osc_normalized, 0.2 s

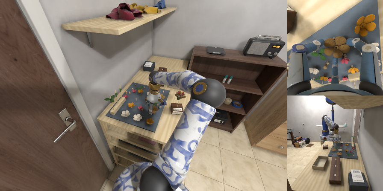R 401 -304 914, 0 -1 -100, 51 86 -1, 65, tips 0 -40 146, 36 20 147, -35 20 147. Base. Camera 6 97 1504, 60 -48 -65, -62 -78 0

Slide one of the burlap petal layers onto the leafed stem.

[0.152, 0.137, 0.186, 0.000, -0.001, -0.128, 0.11, 0.000, 0.000, 0.000, 0.000, 0.000, 0.000, 0.000, 0.000, 0.000, 0.000, 0.000, 0.000]
